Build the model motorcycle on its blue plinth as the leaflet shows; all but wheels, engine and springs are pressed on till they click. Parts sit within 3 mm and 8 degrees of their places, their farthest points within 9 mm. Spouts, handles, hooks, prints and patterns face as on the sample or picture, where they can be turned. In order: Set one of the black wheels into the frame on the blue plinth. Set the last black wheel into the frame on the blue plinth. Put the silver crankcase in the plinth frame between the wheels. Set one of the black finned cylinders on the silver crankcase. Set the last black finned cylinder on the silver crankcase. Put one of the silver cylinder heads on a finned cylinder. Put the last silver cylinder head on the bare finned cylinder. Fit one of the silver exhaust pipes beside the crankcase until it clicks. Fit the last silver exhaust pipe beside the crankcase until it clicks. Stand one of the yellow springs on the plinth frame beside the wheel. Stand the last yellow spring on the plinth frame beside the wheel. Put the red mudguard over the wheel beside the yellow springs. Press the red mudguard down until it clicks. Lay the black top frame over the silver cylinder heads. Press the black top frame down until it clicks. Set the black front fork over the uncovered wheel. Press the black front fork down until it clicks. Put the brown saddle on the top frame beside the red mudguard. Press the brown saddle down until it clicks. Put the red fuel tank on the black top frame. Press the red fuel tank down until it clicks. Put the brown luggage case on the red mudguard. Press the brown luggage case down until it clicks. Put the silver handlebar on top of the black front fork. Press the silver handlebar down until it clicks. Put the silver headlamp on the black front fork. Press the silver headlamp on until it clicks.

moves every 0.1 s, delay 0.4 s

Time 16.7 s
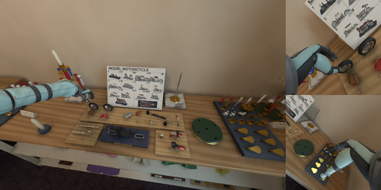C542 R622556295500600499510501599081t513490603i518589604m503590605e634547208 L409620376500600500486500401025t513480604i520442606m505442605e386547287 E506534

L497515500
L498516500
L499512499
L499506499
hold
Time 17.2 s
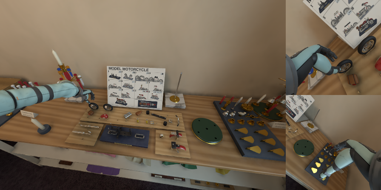C542 R622556295500600499510501599081t513490603i518589604m503590605e634547209 L408623376500600500486500401026t513480604i520442606m505442605e386548288 E506534

L500498499
hold
Lt500498501i500504500m500502501
Lt500496501i500506500m500504501
Lt500495500i500506500m500505500
Lt500494500i500506500m500506500
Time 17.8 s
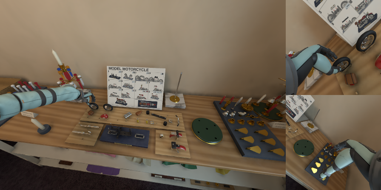C542 R622556295500600499510501599081t513490603i518589604m503590605e634547209 L408628376500600500486500401026t513480604i520442606m505442605e387552289 E506534

Lt500494500i500506500m500506500
Lt500495500i500507500m500505500
Lt500499499i499502499m500506499
Lt500495498i499504498m500502499
Lt501487496i499506498m500503498
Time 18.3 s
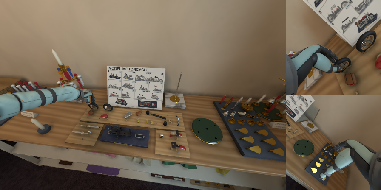C542 R622556295500600499510501599081t513490603i518589604m503590605e634547209 L408627376500600500486500401013t513474605i520449606m505448606e387552289 E506534

Lt502481494i498508497m499505497
Lt502481494i498509497m499507497
Lt501486495i498508497m500506497
Lt501493498i499506498m500503499
Li499505498m500502499
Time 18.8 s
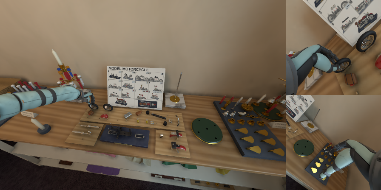C542 R622556295500600499510501599081t513490603i518589604m503590605e634547209 L408627376500600500486500401009t513473605i521451606m506451605e387552289 E506534

hold
Lt501495499i499504499
Lt500498500i500501500m500501500
Lt500501500i500499500m500499500
Li500499500
Lt500501500i500498500m500498500
Lt500502500i500497500m500497500
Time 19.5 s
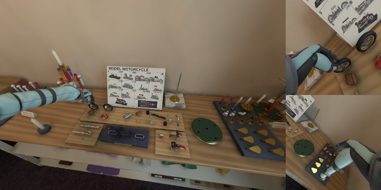C541 R622556295500600499510501599081t513490603i518589604m503590605e634547209 L408627376500600500486500401007t512472605i520452606m505452605e387552289 E506534

Lt500506499i500492499m500493500
Lt500508499i500491499m500491500
Lt501505500i500494500m500494501
Lt500502500i500498500
hold
Lt500499500m500501500
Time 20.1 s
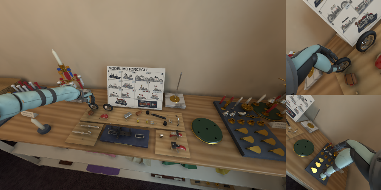C542 R622556295500600499510501599081t513490603i518589604m503590605e634547209 L408627376500600500486500401015t512475604i520447606m505448605e387552289 E506534

L500499499
L500501500
L499504500
hold
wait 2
Lt500498500i500502500m500504499
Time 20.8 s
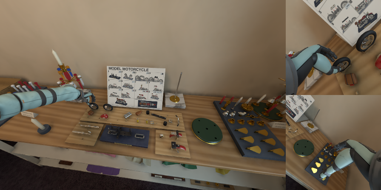C542 R622556295500600499510501599081t513490603i518589604m503590605e634547209 L408628376500600500486500401024t512479604i520442605m505442606e388552289 E506534

Lt500496500i500504500m500506499
Lm500505500
Lt500497500i500504500m500504500
Lt500497500i500504500m500504500
Lt500497500i500504500m500505500
Lt500496500i500504500m500503500
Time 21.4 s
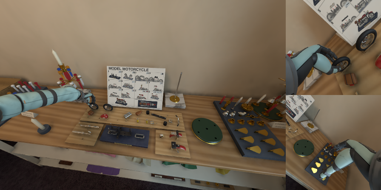C542 R622556295500600499510501599081t513490603i518589604m503590605e634547209 L407629376500600500486500401020t513477604i520444605m505446605e388553289 E506534

Lt500501500i500505500m500499500
Li500505500
Lt500495499i499501500m500503499
Lt501487497i498502499m500507498
Lt502481494i498505497m499509496
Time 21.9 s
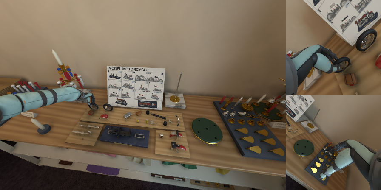C542 R622556295500600499510501599081t513490603i518589604m503590605e634547209 L407629376500600500486500401012t513474605i520449605m505451606e388553289 E506534

Li499507497
Li499508497m499509496
hold
hold
L500487499e500491500
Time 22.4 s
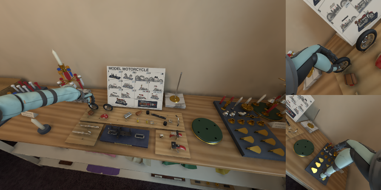C542 R622556295500600499510501599081t513490603i518589604m503590605e634547209 L407629376500600500486500401009t513473604i520451605m505451605e388553289 E506534

L503475497
L513474490
L524478482500501500500
L533483477500501499500
L539488474499501499500
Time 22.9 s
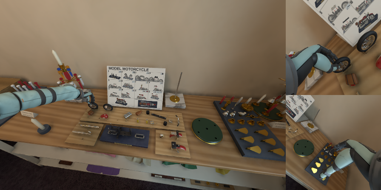C542 R622556295500600499510501599081t513490603i518589604m503590605e634547208 L408625376500600500486500401009t513473604i520451605m505452605e388551289 E506534

L541491472499501499500
L542491472499501499500
L542490472499502499500
L541490472
L541490472499501499500e508495508
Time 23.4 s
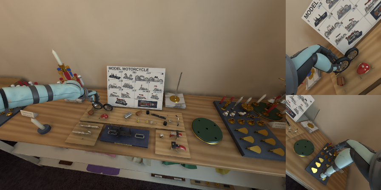C542 R622556295500600499510501599081t513490603i518589604m503590605e634547209 L424616366501600500485500401009t513473604i520451605m505452605e385543285 E506534

L541490472t500484495
L541491472499501499500
L541491472
L541490472499501499500
L540491472499502499500
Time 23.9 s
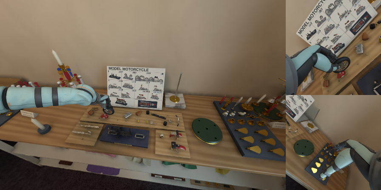C541 R622556295500600499510501599081t513490603i518589604m503590605e634547209 L447612351502600499483499401009t513473604i520451605m505452605e386540287 E506534

L540490472499502499500e525496519
L540490472499501499500e528495520
L541492472499501499500e533496521
L540495473499501499500
L531505478499501499500
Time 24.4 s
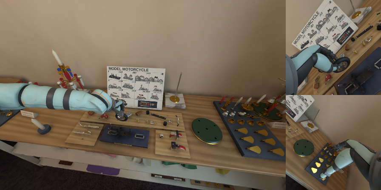C541 R622556295500600499510501599081t513490603i518589604m503590605e634547209 L470607336503600498481499402009t512473604i520451605m505451605e394540295 E506534

L521516484
L510524491
L503528497
L499527499
L498523499
